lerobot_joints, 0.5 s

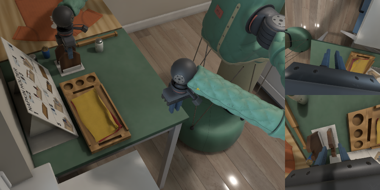R joints 90 35 -85 84 89 -94 49, 901 -170 111, 0 0 -100, -1 100 0, 36. L joints 90 66 -76 119 96 -101 -36, 655 357 184, 1 -1 -100, 100 1 1, 16. Torso joints 535. Base. Camera 1145 902 1129, -34 -54 -77, -88 46 6
{"right_j1.pos": 90.0, "right_j2.pos": 35.0, "right_j3.pos": -85.4, "right_j4.pos": 84.0, "right_j5.pos": 89.0, "right_j6.pos": -94.1, "right_j7.pos": 48.5, "right_grip.pos": 33, "left_j1.pos": 89.6, "left_j2.pos": 66.4, "left_j3.pos": -76.1, "left_j4.pos": 118.9, "left_j5.pos": 95.9, "left_j6.pos": -101.2, "left_j7.pos": -36.4, "left_grip.pos": 14, "t1.pos": 535.4, "forward.pos": 0.0, "left.pos": 0.0, "turn_left.pos": 0.0}

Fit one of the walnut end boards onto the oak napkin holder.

{"right_j1.pos": 88.1, "right_j2.pos": 35.1, "right_j3.pos": -87.1, "right_j4.pos": 84.2, "right_j5.pos": 87.6, "right_j6.pos": -91.0, "right_j7.pos": 48.6, "right_grip.pos": 33, "left_j1.pos": 90.0, "left_j2.pos": 66.3, "left_j3.pos": -75.9, "left_j4.pos": 118.8, "left_j5.pos": 96.3, "left_j6.pos": -101.6, "left_j7.pos": -36.4, "left_grip.pos": 14, "t1.pos": 528.9, "forward.pos": -0.1, "left.pos": 0.0, "turn_left.pos": 0.0}
